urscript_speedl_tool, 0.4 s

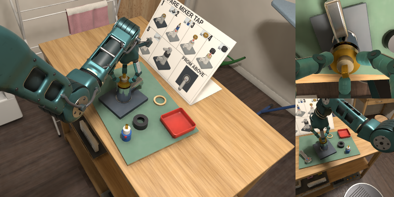R -25 636 688, 0 100 0, 3 0 -100, 38, tips 0 -27 152, 24 14 153, -23 13 152. Base. Camera 778, 7 73 68, 100 -9 0

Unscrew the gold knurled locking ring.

speedl(in_tool([0.000, 0.002, 0.017, 0.00, 0.00, -1.47]), a=5)
rq_move(190)
set_thumb([0.000, 0.000, 0.000])
set_index([0.000, 0.000, 0.000])
set_middle([-0.003, 0.000, 0.002])
set_base([0.000, 0.000, 0.000])
